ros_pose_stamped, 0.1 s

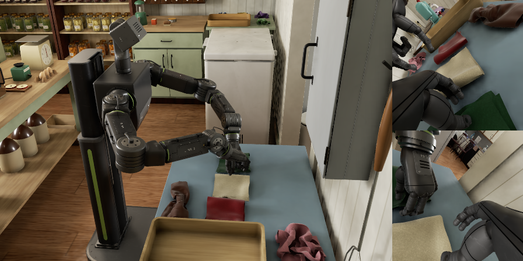R 538 -254 852, 7 5 -100, 84 53 9, 45, tips 13 11 104, 20 68 105, 5 68 105, -8 34 55, -18 33 50. L 508 -138 781, 1 -2 -100, -15 99 -2, 26, tips 13 -20 104, 20 -59 105, 5 -58 105, -8 -34 55, -18 -33 50. Base. Camera 561 -1469 1675, -13 87 -47, 99 13 -3
right_pose: {position: {x: 0.5381, y: -0.2539, z: 0.8523}, orientation: {x: 0.483, y: 0.874, z: 0.038, w: 0.020}}
right_gripper: {position: 0.0447}
right_thumb: {thumb_x: 0.0130, thumb_y: 0.0108, thumb_z: 0.1041}
right_index: {index_x: 0.0197, index_y: 0.0682, index_z: 0.1052}
right_middle: {middle_x: 0.0050, middle_y: 0.0679, middle_z: 0.1051}
right_ring: {ring_x: -0.0081, ring_y: 0.0339, ring_z: 0.0554}
right_little: {little_x: -0.0180, little_y: 0.0330, little_z: 0.0503}
left_pose: {position: {x: 0.5085, y: -0.1381, z: 0.7810}, orientation: {x: -0.076, y: 0.997, z: -0.012, w: 0.003}}
left_gripper: {position: 0.0259}
left_thumb: {thumb_x: 0.0127, thumb_y: -0.0201, thumb_z: 0.1045}
left_index: {index_x: 0.0198, index_y: -0.0589, index_z: 0.1053}
left_middle: {middle_x: 0.0053, middle_y: -0.0583, middle_z: 0.1052}
left_ring: {ring_x: -0.0083, ring_y: -0.0340, ring_z: 0.0554}
left_little: {little_x: -0.0177, little_y: -0.0329, little_z: 0.0499}
base: {forward: 0.0000, left: 0.0000, turn_left: 0.000}

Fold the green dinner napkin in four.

right_gripper: {position: 0.0446}
right_thumb: {thumb_x: 0.0130, thumb_y: 0.0111, thumb_z: 0.1041}
right_index: {index_x: 0.0197, index_y: 0.0680, index_z: 0.1052}
right_middle: {middle_x: 0.0050, middle_y: 0.0678, middle_z: 0.1050}
right_ring: {ring_x: -0.0082, ring_y: 0.0340, ring_z: 0.0551}
right_little: {little_x: -0.0176, little_y: 0.0325, little_z: 0.0495}
left_pose: {position: {x: 0.5086, y: -0.1425, z: 0.7852}, orientation: {x: -0.094, y: 0.995, z: -0.029, w: 0.006}}
left_gripper: {position: 0.0262}
left_thumb: {thumb_x: 0.0128, thumb_y: -0.0199, thumb_z: 0.1045}
left_middle: {middle_x: 0.0057, middle_y: -0.0581, middle_z: 0.1053}
left_ring: {ring_x: -0.0084, ring_y: -0.0342, ring_z: 0.0554}
left_little: {little_x: -0.0172, little_y: -0.0330, little_z: 0.0499}
base: {forward: 0.0001, left: 0.0000, turn_left: 0.000}
